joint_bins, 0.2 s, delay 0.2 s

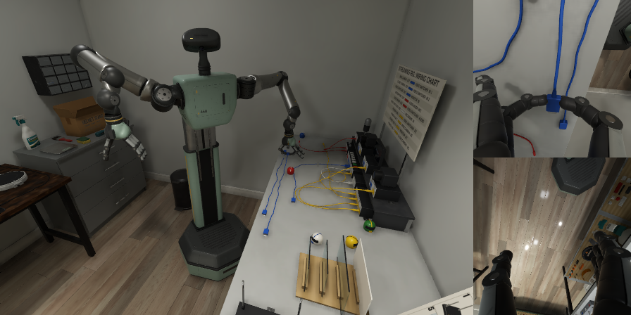R joints 32 130 -27 136 -72 30 56, 269 -468 347, 0 0 -100, 42 91 0, 126, tips 0 -75 145, 23 74 147, 0 74 147, -23 74 147. L joints 77 110 -118 126 -58 -25 142, 175 521 46, -5 12 -99, -75 -66 -4, 15, tips 0 19 129, 23 -95 136, 0 -13 131, -23 -98 133. Torso joints 799. Base. Camera 1216 -470 764, -77 43 -46, 50 87 -2

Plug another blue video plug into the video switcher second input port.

128 130 131 127 127 131 127 255 128 128 128 128 128 128 128 128 128 128 128 128 127 146 160 139 109 145 100 0 128 128 128 128 128 128 128 128 128 128 128 128 124 128 128 128
